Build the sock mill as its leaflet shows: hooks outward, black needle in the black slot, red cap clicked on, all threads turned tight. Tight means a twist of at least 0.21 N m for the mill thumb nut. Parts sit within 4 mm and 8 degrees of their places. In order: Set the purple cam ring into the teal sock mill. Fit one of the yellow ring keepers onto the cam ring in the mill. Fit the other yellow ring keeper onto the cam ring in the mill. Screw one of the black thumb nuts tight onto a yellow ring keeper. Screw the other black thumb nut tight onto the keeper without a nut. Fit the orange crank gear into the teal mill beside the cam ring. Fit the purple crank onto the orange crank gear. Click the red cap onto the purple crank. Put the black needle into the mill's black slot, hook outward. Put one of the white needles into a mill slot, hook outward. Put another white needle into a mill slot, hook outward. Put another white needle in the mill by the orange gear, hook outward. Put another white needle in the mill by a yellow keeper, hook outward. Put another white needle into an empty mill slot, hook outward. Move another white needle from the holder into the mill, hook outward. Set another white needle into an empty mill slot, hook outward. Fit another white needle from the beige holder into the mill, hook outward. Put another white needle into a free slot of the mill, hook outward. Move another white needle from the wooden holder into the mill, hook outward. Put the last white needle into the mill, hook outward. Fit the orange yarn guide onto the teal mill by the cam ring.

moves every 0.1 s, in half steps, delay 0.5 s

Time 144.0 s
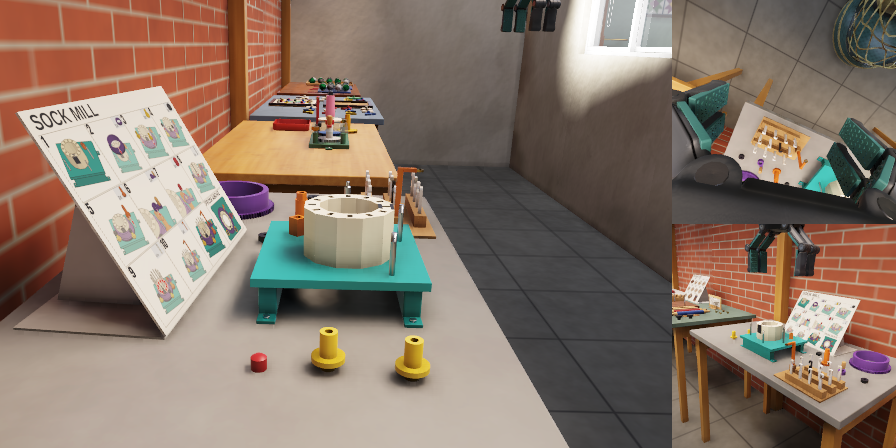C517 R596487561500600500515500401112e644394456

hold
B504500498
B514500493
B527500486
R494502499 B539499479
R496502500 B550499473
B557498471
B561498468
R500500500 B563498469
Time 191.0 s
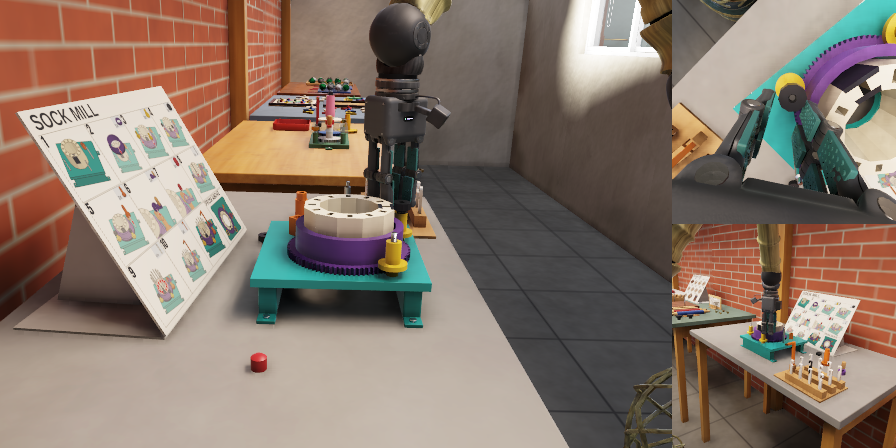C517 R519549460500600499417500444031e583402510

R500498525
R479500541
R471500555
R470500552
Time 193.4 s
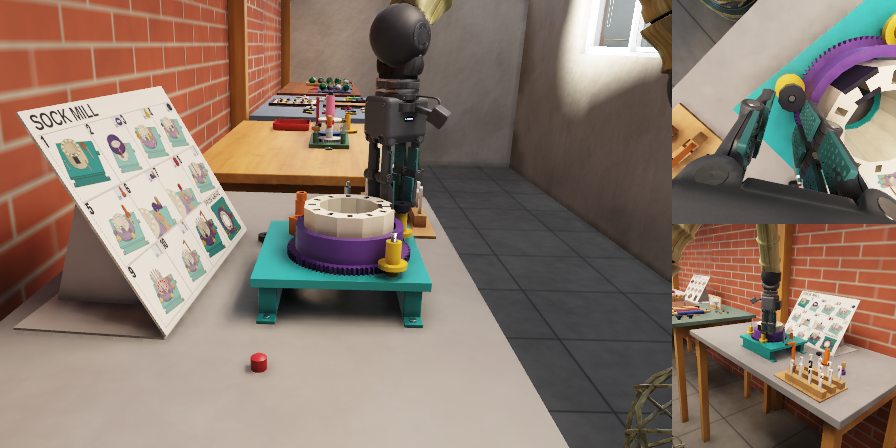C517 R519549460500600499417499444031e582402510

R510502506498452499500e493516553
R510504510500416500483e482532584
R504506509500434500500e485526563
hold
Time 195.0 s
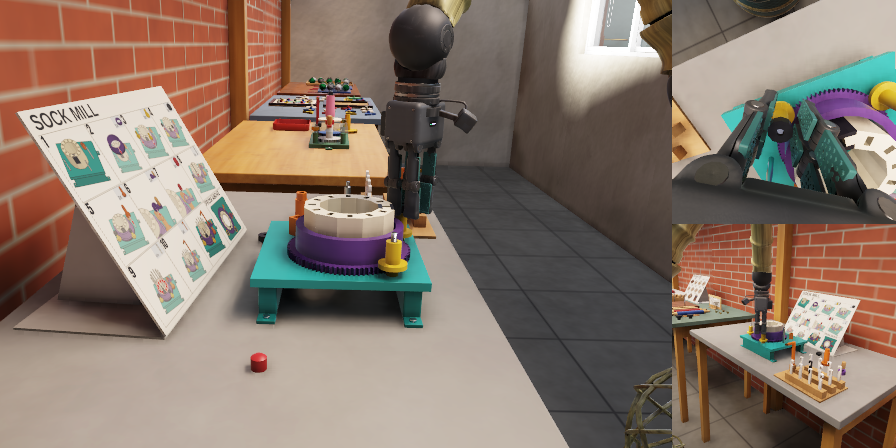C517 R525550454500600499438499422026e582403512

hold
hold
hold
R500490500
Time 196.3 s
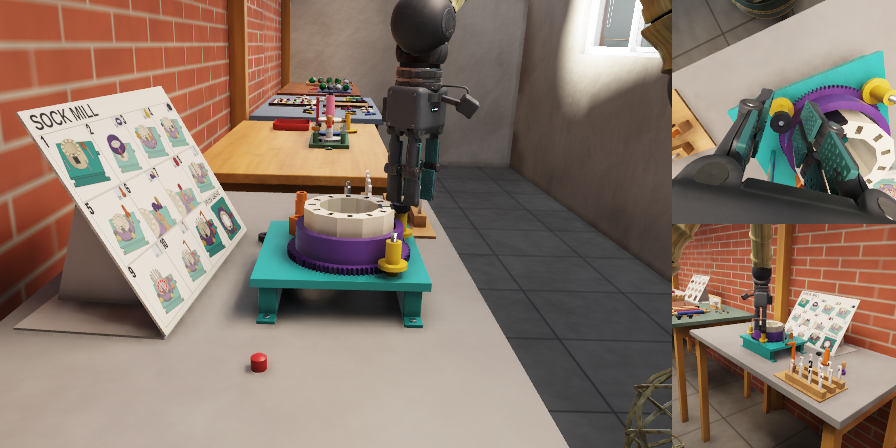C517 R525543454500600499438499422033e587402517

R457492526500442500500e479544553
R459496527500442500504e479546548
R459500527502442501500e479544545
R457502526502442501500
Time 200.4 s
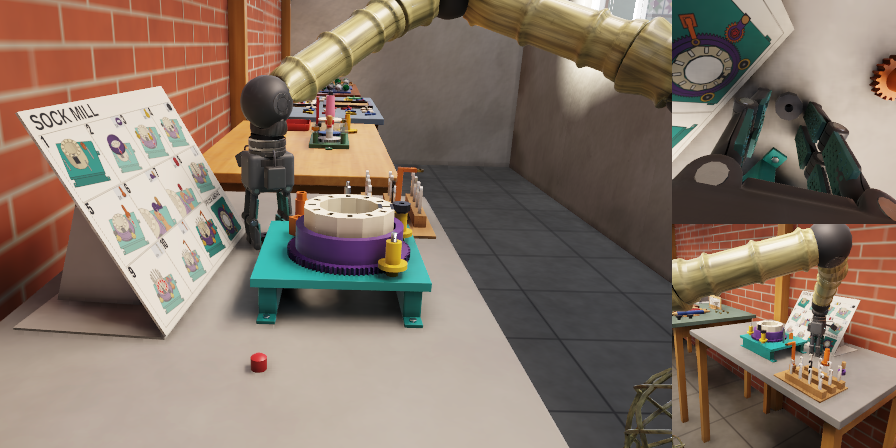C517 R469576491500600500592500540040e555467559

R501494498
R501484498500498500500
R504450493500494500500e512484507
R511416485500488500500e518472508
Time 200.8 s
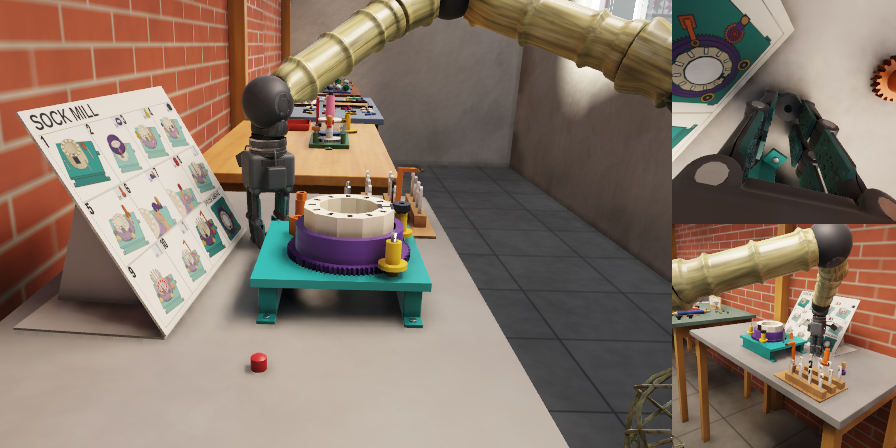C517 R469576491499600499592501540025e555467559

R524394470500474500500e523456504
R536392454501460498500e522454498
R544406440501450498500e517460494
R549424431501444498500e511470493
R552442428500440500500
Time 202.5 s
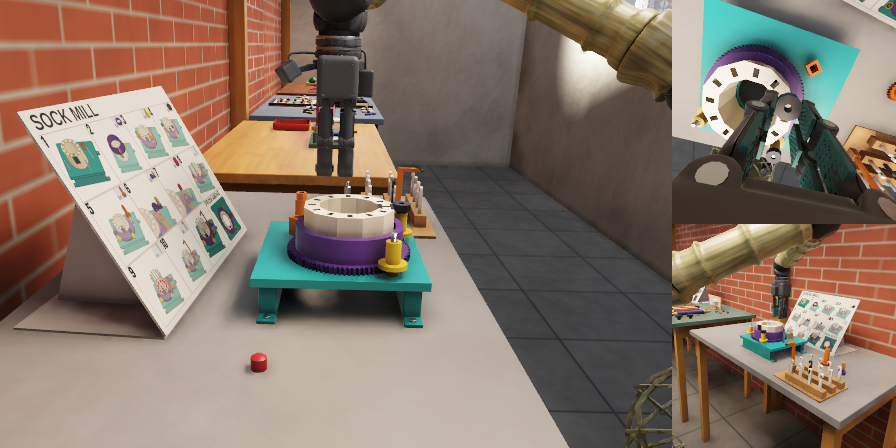C517 R500535450499600499491501600025e558451552

R540532447500454500500e470518467
R525538464500470500500
R513540482498486499500
R505526496
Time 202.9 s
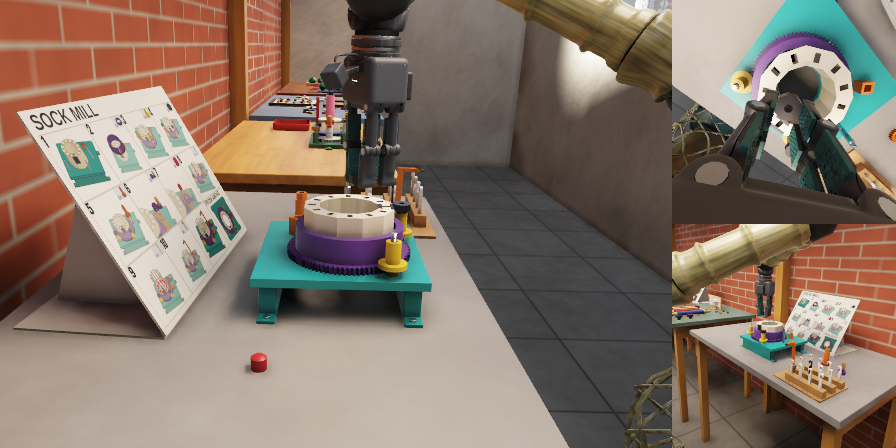C517 R512536435500600499448501586025e553452544

hold
R500500500500500500500
hold
hold
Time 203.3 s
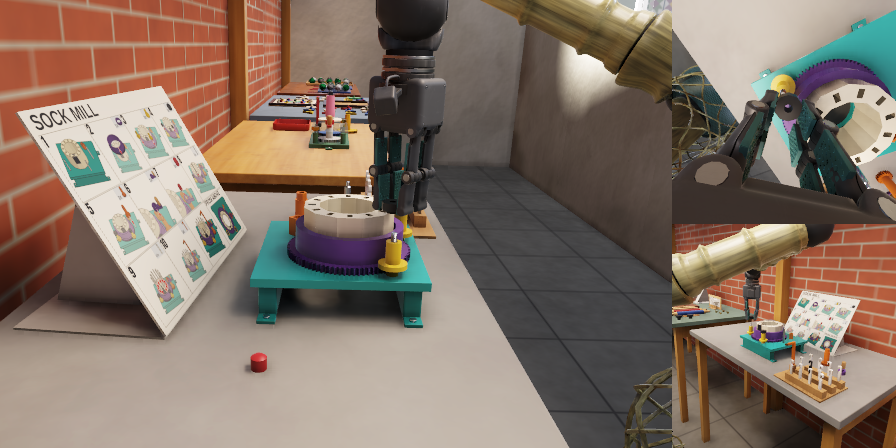C517 R519543425500600499426501567025e548455539

R500504500502500501500
R501510498503500499500
R499512497
R498510499
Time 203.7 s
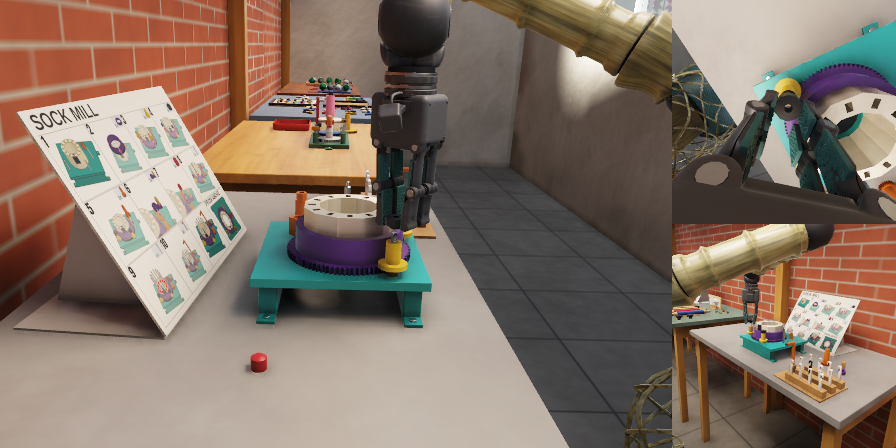C517 R519545425500600498425501566025e547456539

R500510500
R501510498
R501506498
hold
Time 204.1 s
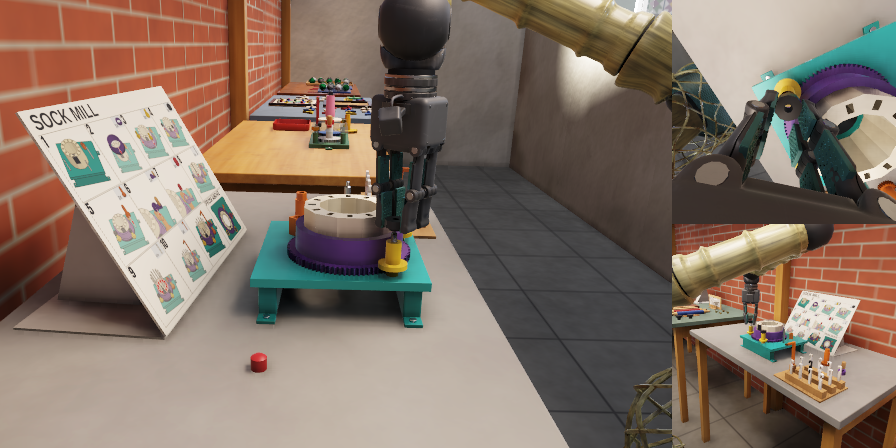C517 R519547425501600499425501566025e547456538

hold
R505502496500542500500e502490492
R508502491501586503500e505474482
R507502488501604503500e507464476
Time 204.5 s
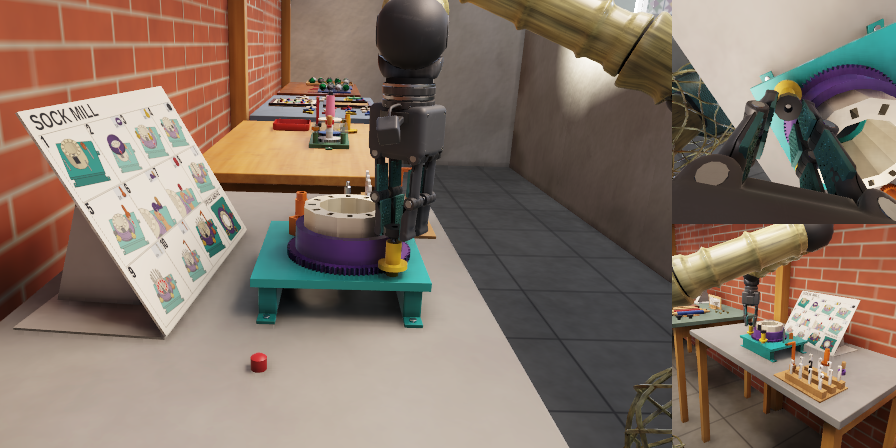C517 R519549425501600499425501567025e546457537

R505500487500602500500e507460472
R502500485500604500500e507458467
R499500486500608500500e509456464
R496500486500608500500e512456463
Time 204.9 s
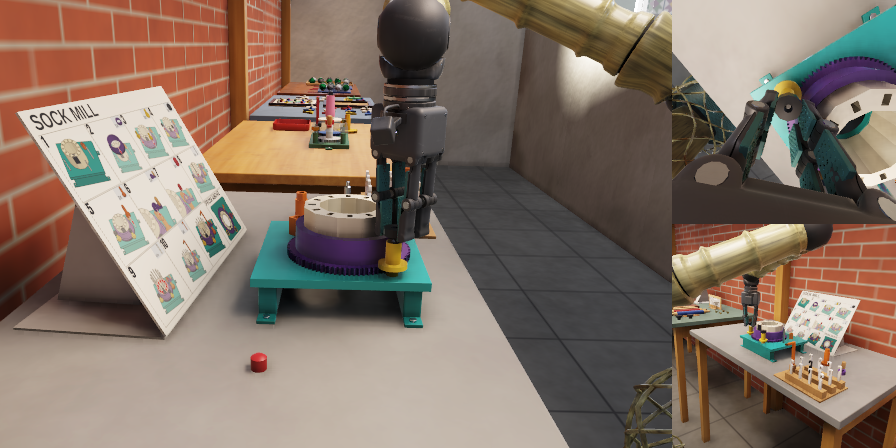C517 R520549424500600499449500586024e547454536

R494500487500608500500e513456461
R493500489500610500500e514454460
R489502491500610500500e518452457
R488502493500612500500e520452456
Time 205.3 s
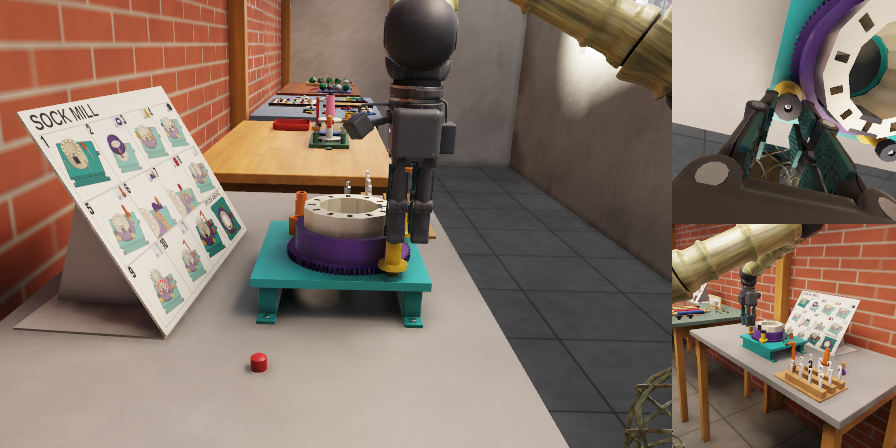C517 R520549421500600499524501597024e549445529

R488502498500614500500e522452453
R487502499500614500500e523448451
R487502502500614500500e527450449
R487500506500616500500e531450446
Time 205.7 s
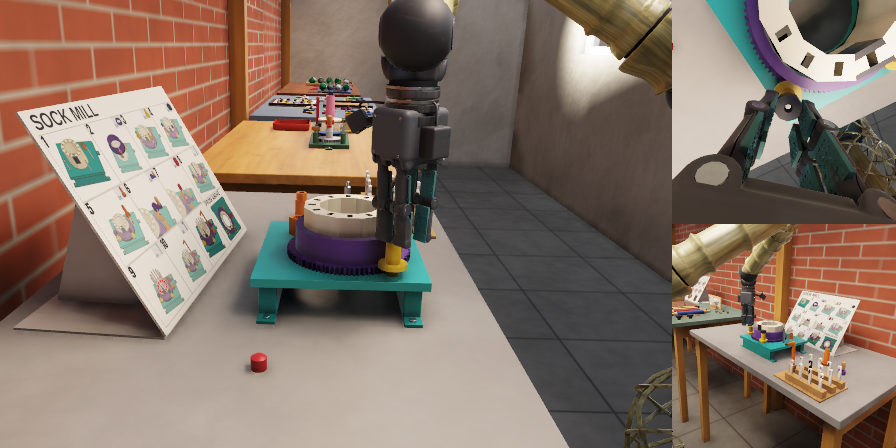C517 R518549419500600500587500549024e552435520

R490500510500614500500e532450447
R491500511501592498510e528460454
R498500508503548499506e517478475
R500500504502514501500e506494494
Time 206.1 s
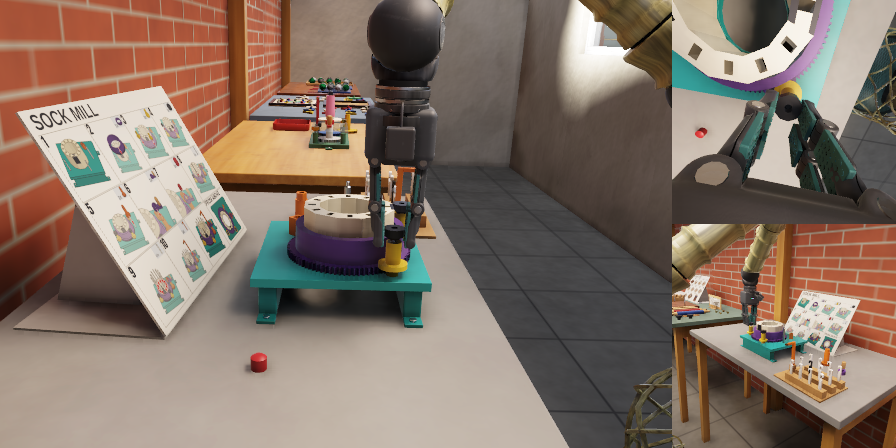C517 R515549419500600499594500467024e557425510

R499498502
hold
hold
hold
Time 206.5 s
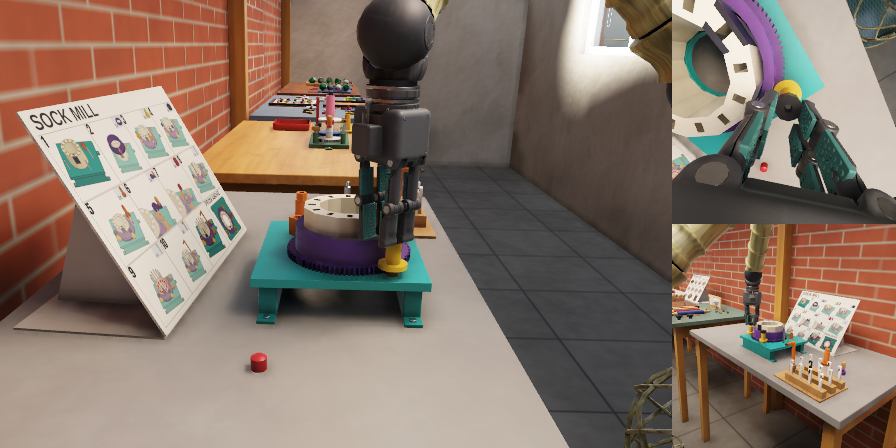C517 R513549420501600500557499418031e562417501

hold
R504500493
R509502489
R517502498
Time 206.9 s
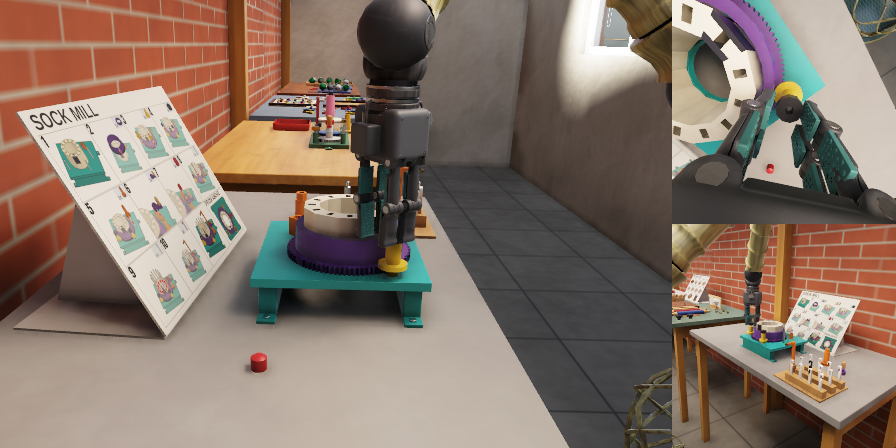C517 R513549420500600500556500417031e562417502

R528500511
R543500522
R547500527
R527500525
R502500517
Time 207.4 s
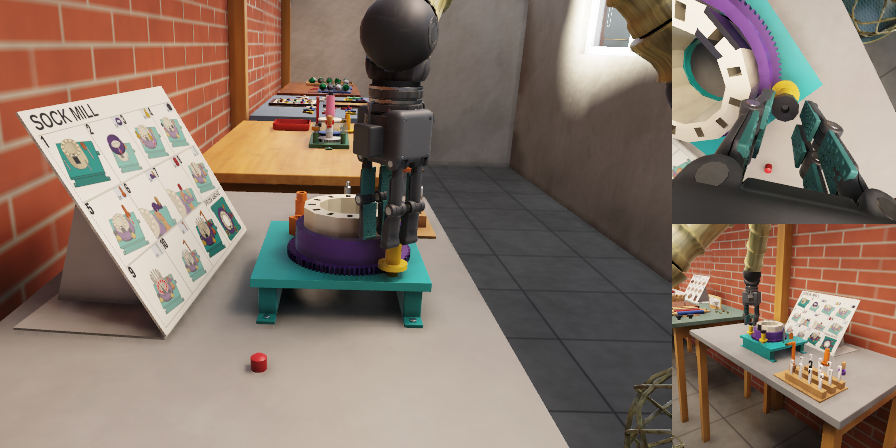C517 R515549420500600500556500417031e563416500

R476500498
R458500481
R448500470e469524482
R449500469
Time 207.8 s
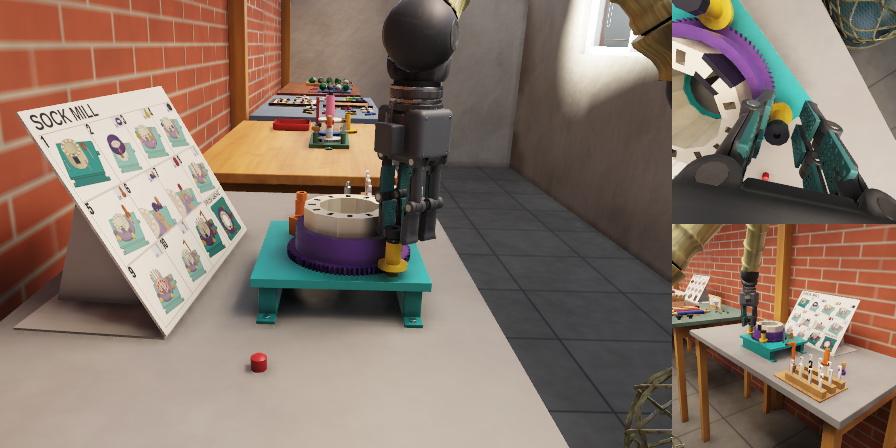C517 R522549425499600500556500417031e567413504

R474500474
R499500481
R525500500
R541498521
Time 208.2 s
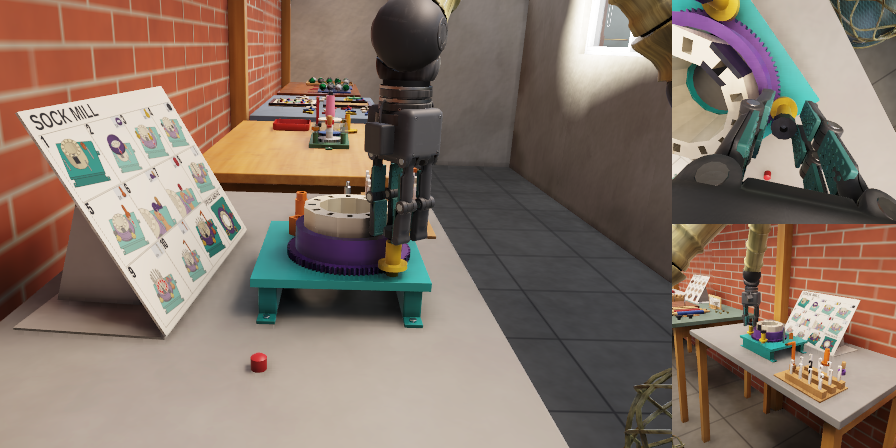C517 R515549422501600500557499417031e563416503

R554498531
R551498531e525484528
R527498525
R502498517
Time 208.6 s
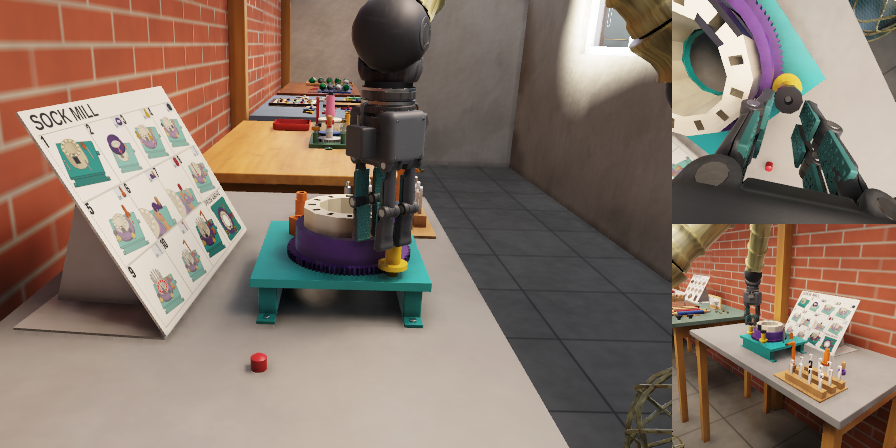C517 R513549419500600500556500417032e562417500

R473500499
R459502479
R446502469
R449502469
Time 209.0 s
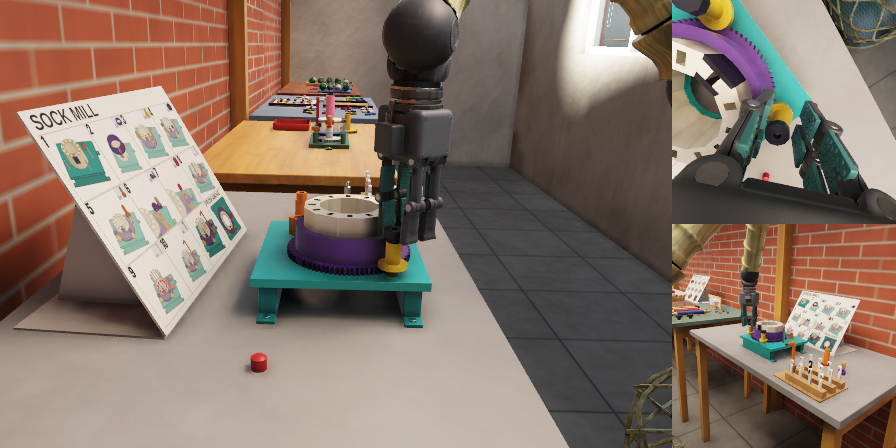C517 R522549425499600500556500417031e567413504

R474500474
R499500481e496502486
R527500501
R544500520
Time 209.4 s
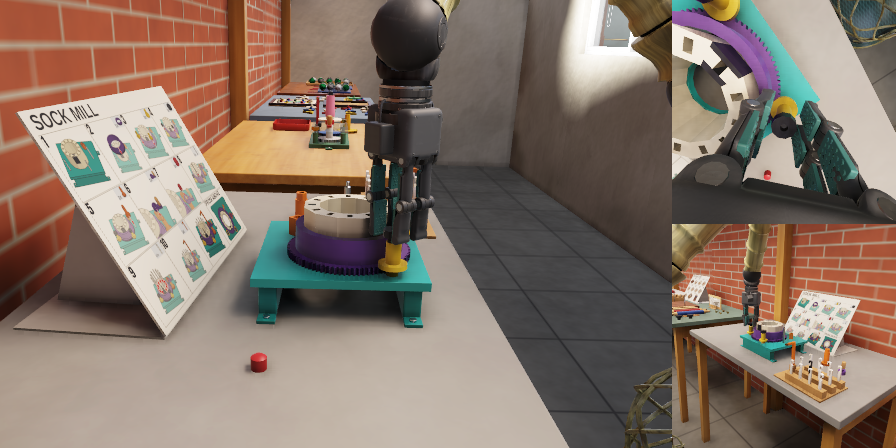C517 R515549422501600499556499417031e563416502

R555498529
R552498530
R529496526
R504498518
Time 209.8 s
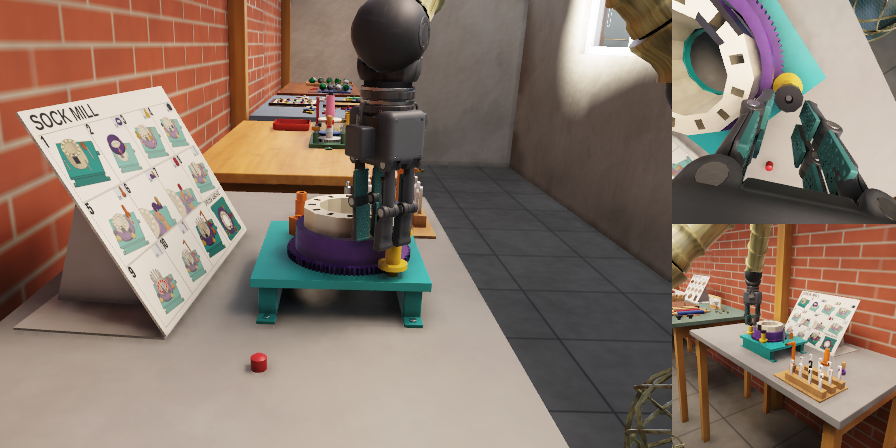C517 R513549419500600500556500417031e562417500

R473500499
R457502478e473522491
R446500469
R451500470
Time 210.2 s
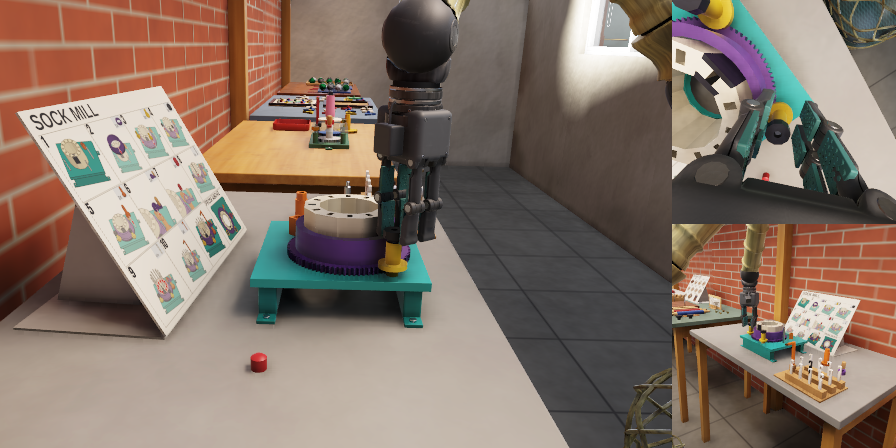C517 R522549425499600500556500417031e567413504

R474500474
R498500483
R527500501
R544498520
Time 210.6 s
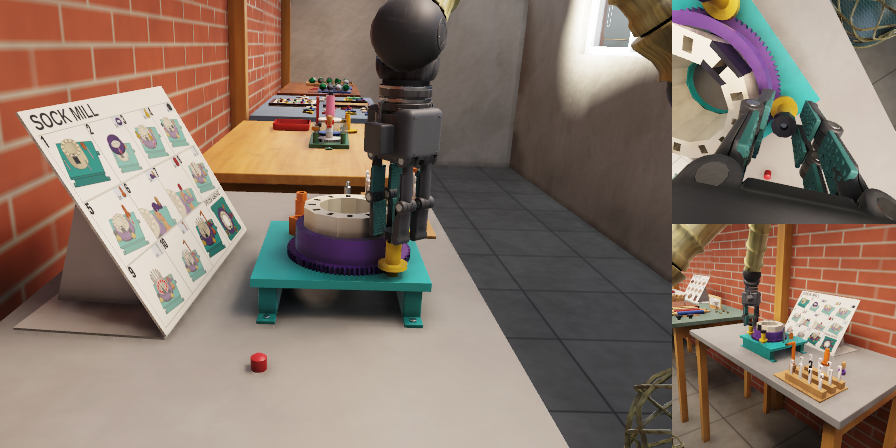C517 R515549422501600499556499417032e563416503

R555498529e526480526
R550498529
R528498527
R504498518
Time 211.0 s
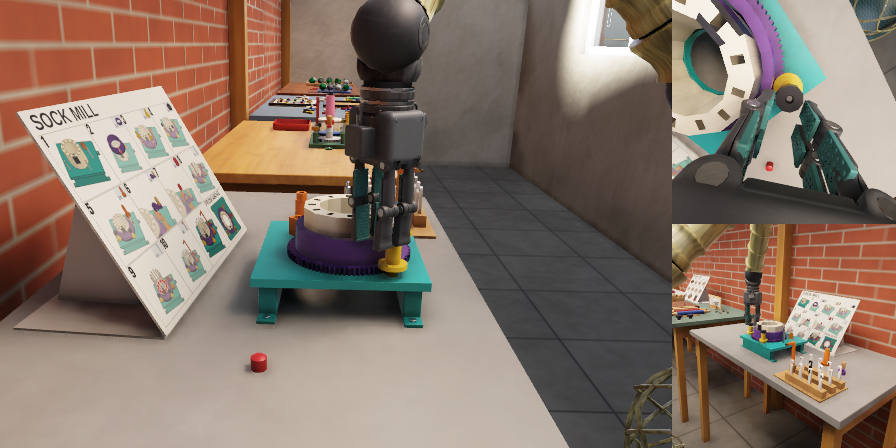C517 R513549419500600500556500417032e562417500

R474500497
R457502478
R446502469
R451502470
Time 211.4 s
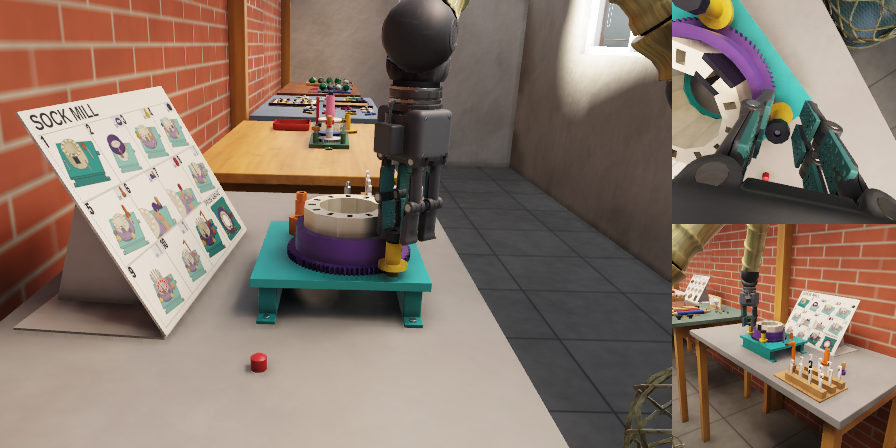C517 R522549425499600500556500417031e567413504

R474500474e483512481
R499500481
R527500501
R544498520
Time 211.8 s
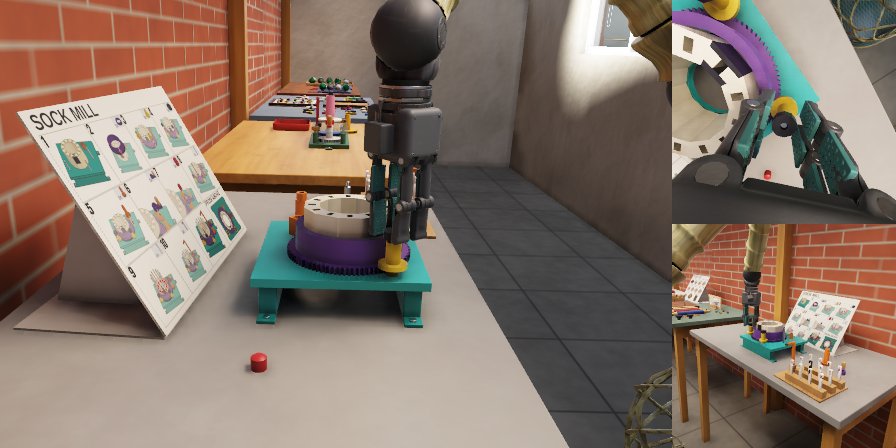C517 R515549422501600499556499417031e563416502

R555498529
R550498529
R531498527
R507498520
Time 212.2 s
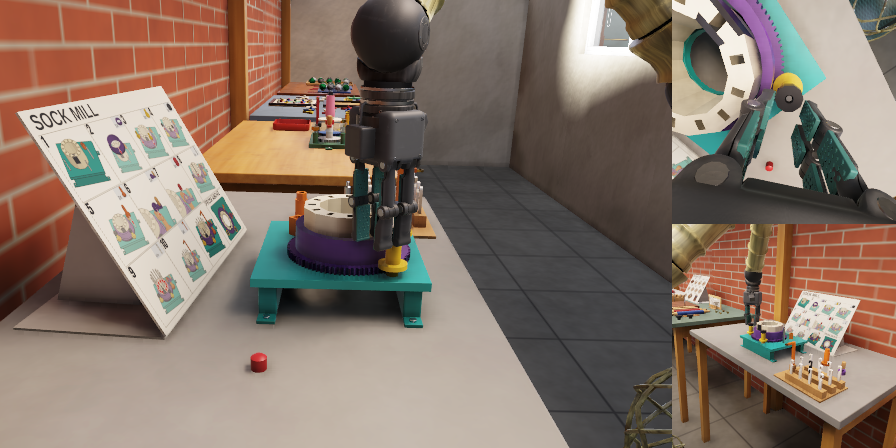C517 R513549419500600500556500417032e562417500

R478500499e486516508
R459502479
R452502475
R460502477
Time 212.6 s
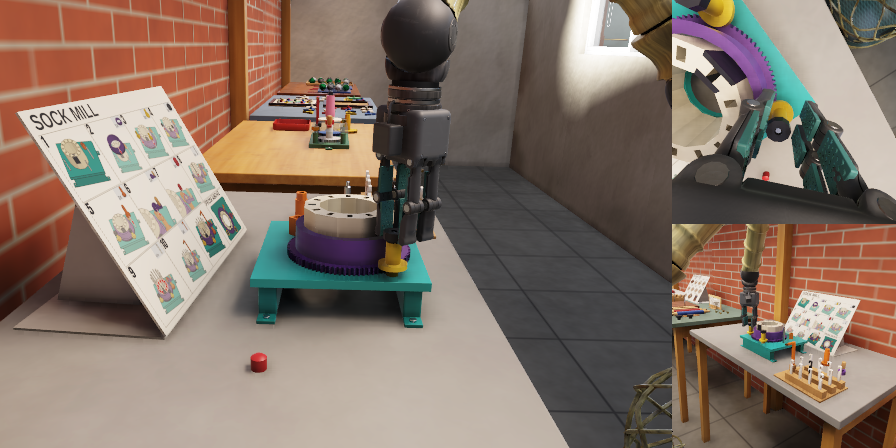C517 R521549425499600500556500417031e567413504

R481500485
R493500489501494503500
R503504490499452502500
R509506489499416502484e472538541
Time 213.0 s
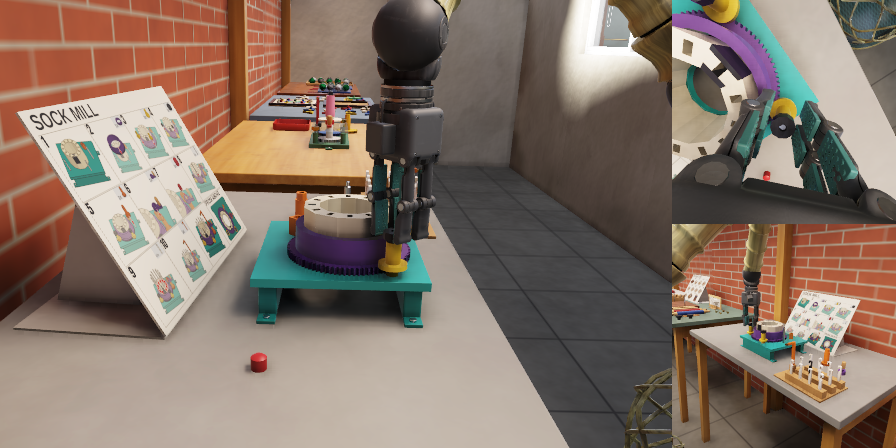C517 R516549422501600500557499418031e564416503

R506504494499436502500e477532533
R501500498500476500500
hold
R500500500500502500500
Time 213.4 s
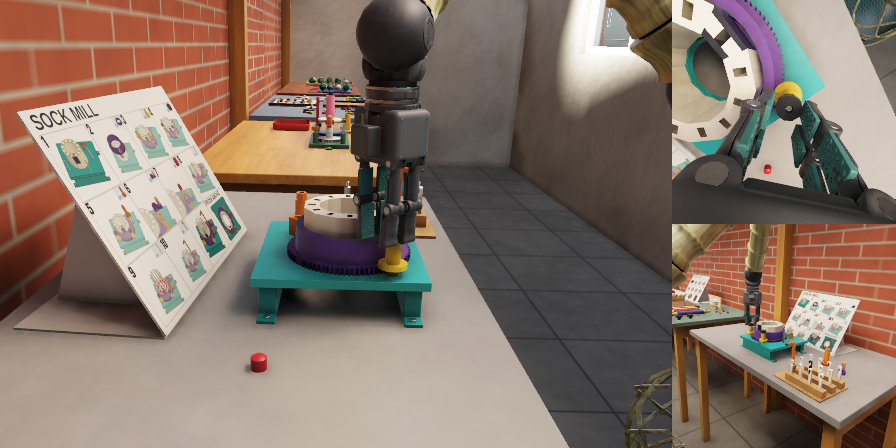C517 R514549420501600500568499427031e561419503

R499500502500518500500
R497500501500530500500
R497500501500524500500
R500500500500512500500
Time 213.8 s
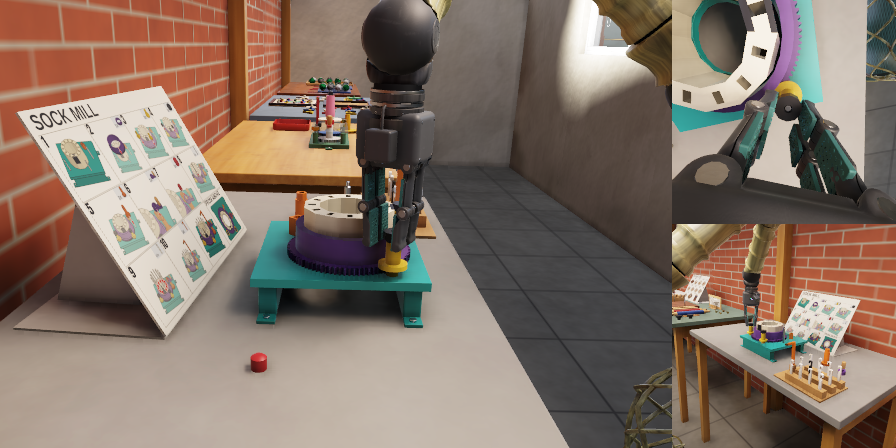C517 R515550419500600500586500449025e558423507

hold
hold
R500500500500504500510
R500500500500504500508
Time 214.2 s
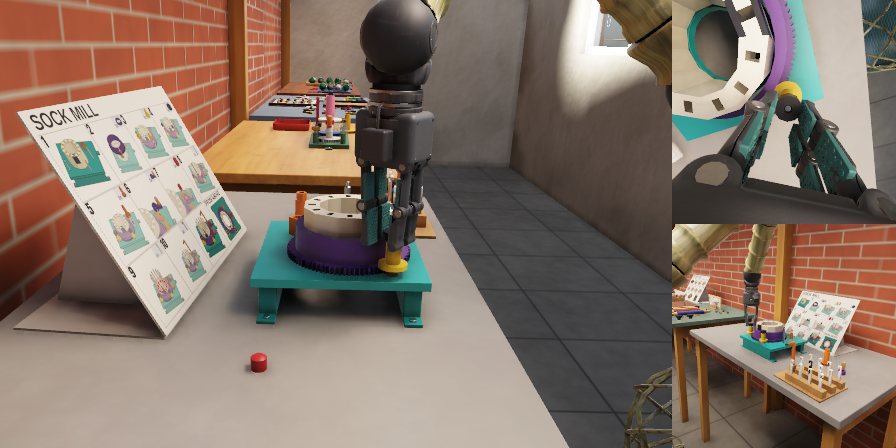C517 R514550419500600499578499438024e559421505

hold
hold
hold
hold
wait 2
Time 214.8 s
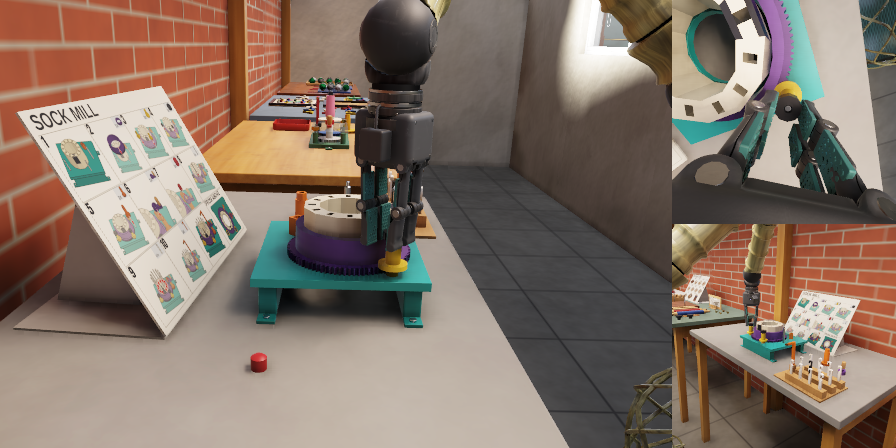C517 R514550419500600499577499437024e559421505

hold
hold
R501488498
R501476498
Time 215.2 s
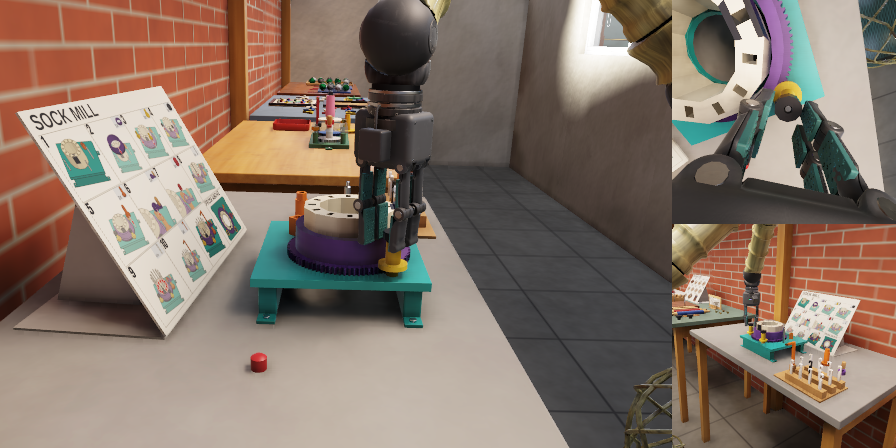C517 R514550419500600499577499436032e559421505

R500466500
R500462504500498500503e512492519
R492454526500496500503e518492538
R482450552500494500500e525494558
R475458580500492500500e526502579
R470472601500490500504e525512590
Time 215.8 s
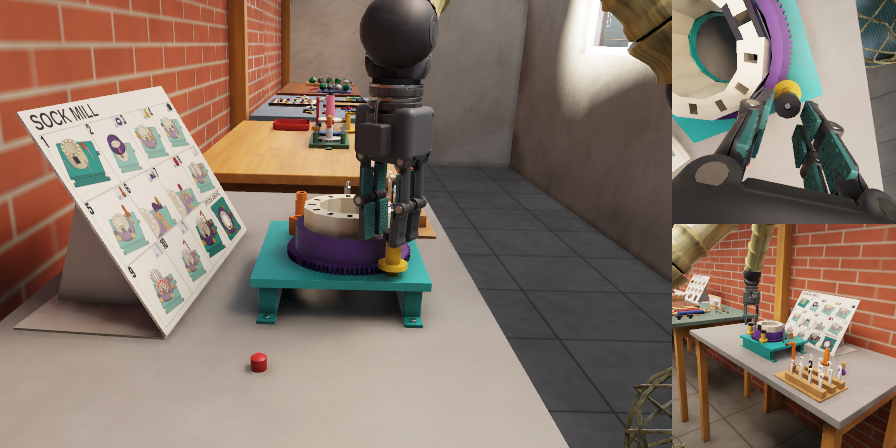C517 R514547419500600499577499436032e561419506

R464486611500490500500e522520591
R463494613503490499503e521524588
R464500611503488499500
R464506611500488500500
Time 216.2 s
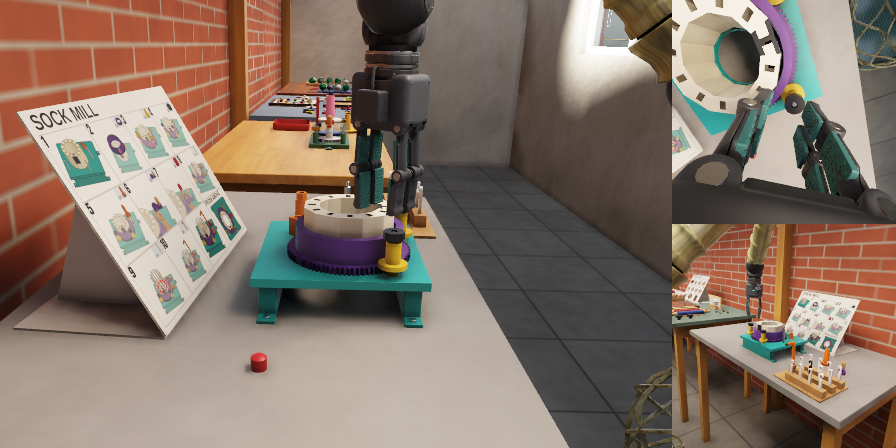C517 R512537427500600499579500438035e566418518

R464508611500488500500e522532575
R466512612502488501505e521536572
R465516609502488501500e520536566
R465518609502490501500e518536561
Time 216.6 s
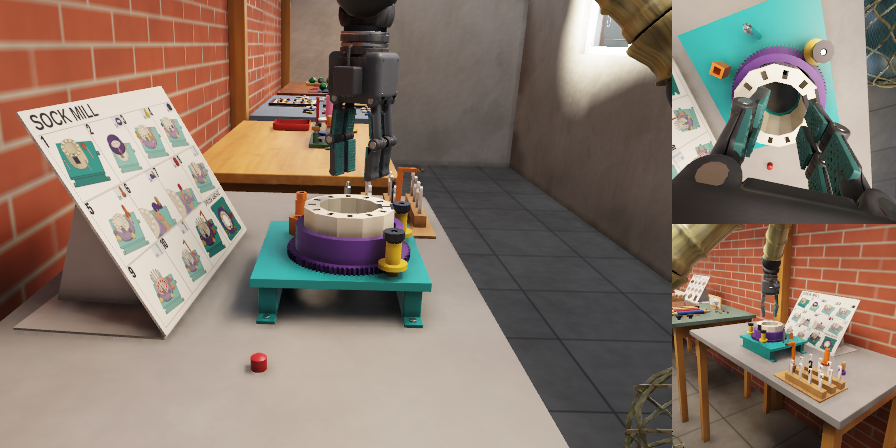C517 R504534450500600499583500445043e571423537

R464522608502490501500e517538556
R466528607502488501500e514542552
R466534605502488501500e512544548
R469538600502490501503e509540542
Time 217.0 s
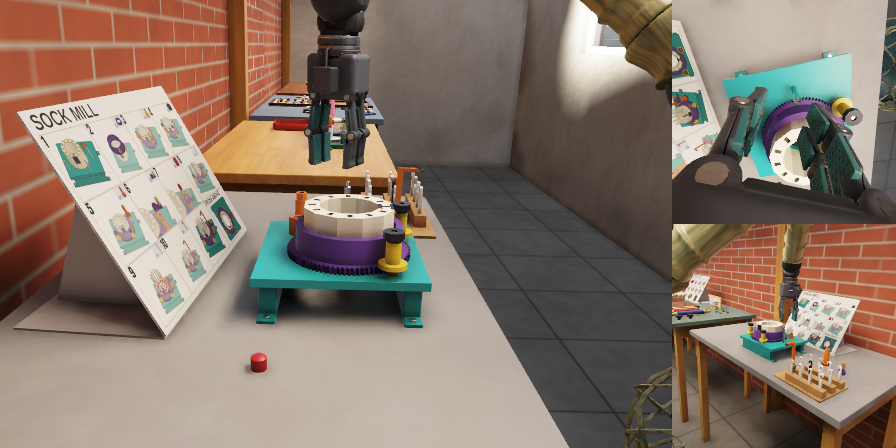C517 R496536475500600499588499453048e576431554

R473546584502492501500e502538533
R479548566502494501500e496534523
R486544540500496500500e492528514
R493536521500498500500e492520507
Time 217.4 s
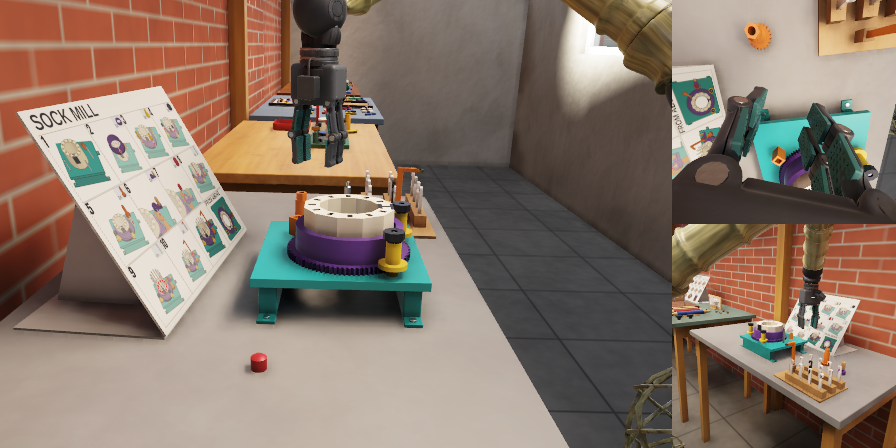C517 R489541498500600499592500460048e579440566

R499520506e495508501
R500506500502500501500e498502499
hold
hold
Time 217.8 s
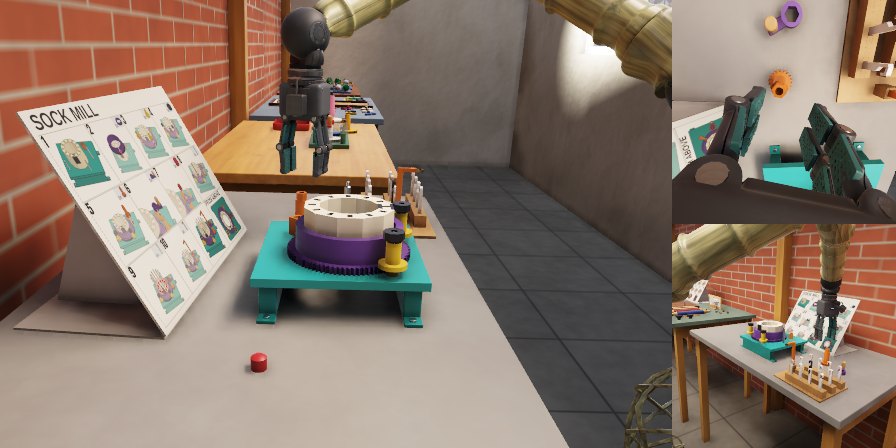C517 R483551515500600499594500465051e579447571

R501500498
hold
R501508498500500500497
R501526498
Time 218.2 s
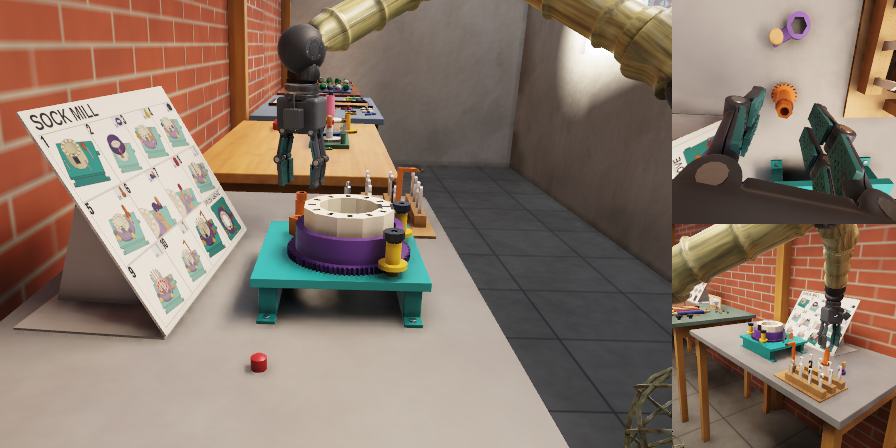C517 R483555517500600499594500466051e578449572

R501542498500500500489
R501548498
R501542498500500500496
R501534498e487520502
R500520500
